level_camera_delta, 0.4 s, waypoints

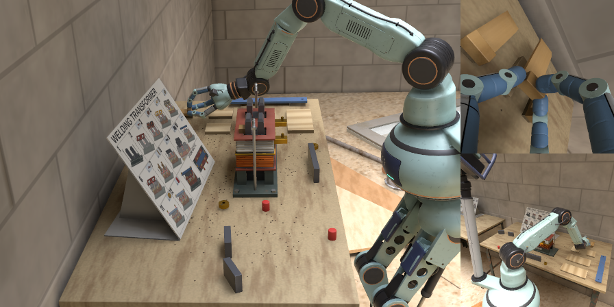R -166 741 1939, -93 36 7, -12 -48 87, 18, tips 0 -22 146, 6 4 140, -17 14 146. Base. Camera 802, -2 43 90, 100 4 0

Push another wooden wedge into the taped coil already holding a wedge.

R534414449530493487485t500513494i499500500m511480492 B500500500
